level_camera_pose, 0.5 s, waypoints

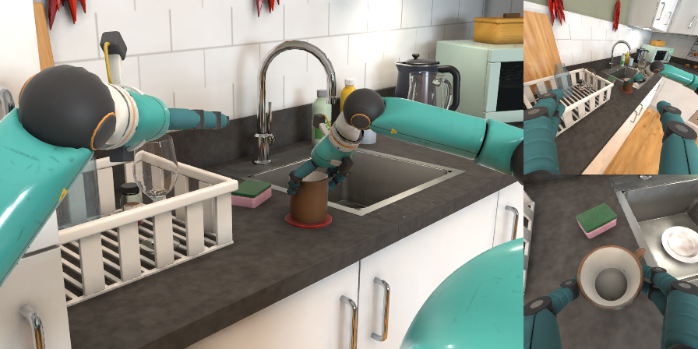R 97 390 1193, -34 76 55, 84 -2 54, 71, tips 0 -44 145, 12 44 147, -12 43 147. L -124 155 706, 12 25 96, 99 -6 -11, 126, tips 0 75 145, 12 -74 147, -12 -74 147. Camera 471, 0 29 96, 100 1 0
R524597548466576555584498554071t500500500i500500500m500500500 L469539427512525596599494489126t500500500i500500500m500500500

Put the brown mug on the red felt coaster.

R524597548467576555584497554076t500497500i500504500m500504500
